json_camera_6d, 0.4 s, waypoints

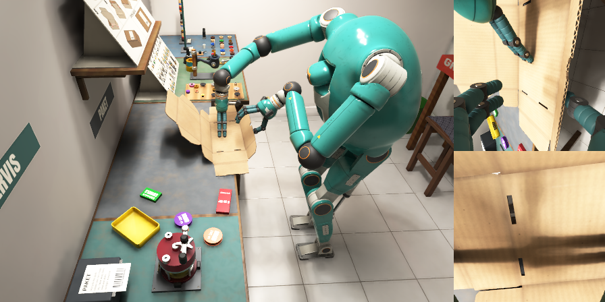R -24 -122 1470, -1 78 63, 4 63 -78, 126, tips 0 -102 125, 12 103 128, -12 102 128. L 76 -106 1318, -76 55 35, 64 56 52, 76, tips 0 51 145, 12 -43 146, -12 -42 146. Base. Camera 838, 0 -77 -63
{"right": {"position": [-0.024, -0.122, 1.470], "rotation": [0.999, -0.012, 0.037, 0.037, 0.629, -0.776], "gripper": 0.126, "thumb": [0.000, -0.102, 0.125], "index": [0.012, 0.103, 0.128], "middle": [-0.012, 0.102, 0.128]}, "left": {"position": [0.076, -0.106, 1.318], "rotation": [-0.090, -0.618, 0.781, 0.645, 0.561, 0.519], "gripper": 0.076, "thumb": [0.000, 0.051, 0.145], "index": [0.012, -0.043, 0.146], "middle": [-0.012, -0.042, 0.146]}, "base": [0.000, 0.000, 0.000]}

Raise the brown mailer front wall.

{"right": {"position": [-0.021, -0.116, 1.477], "rotation": [0.999, -0.026, 0.037, 0.044, 0.642, -0.765], "gripper": 0.126, "thumb": [0.000, -0.100, 0.126], "index": [0.012, 0.097, 0.133], "middle": [-0.012, 0.100, 0.130]}, "left": {"position": [0.022, -0.103, 1.314], "rotation": [-0.091, -0.619, 0.780, 0.642, 0.562, 0.521], "gripper": 0.064, "thumb": [0.000, 0.037, 0.145], "index": [0.012, -0.043, 0.146], "middle": [-0.012, -0.042, 0.146]}, "base": [0.000, 0.000, 0.000]}
